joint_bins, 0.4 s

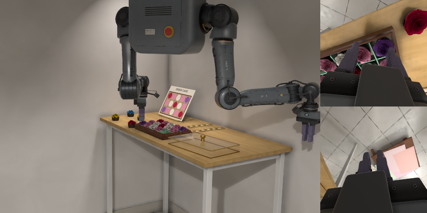R joints -6 2 55 102 30 -102 -68, 201 -590 887, 0 0 -100, -28 -96 0, 16. L joints -15 -11 28 113 -23 -95 114, 306 347 855, 0 -1 -100, 85 52 0, 60. Torso joints 554. Base. Camera -1572 -919 1299, 84 51 -16, 52 -85 1

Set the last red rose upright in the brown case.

128 128 128 128 128 128 128 43 159 140 158 100 140 125 112 163 128 128 128 128
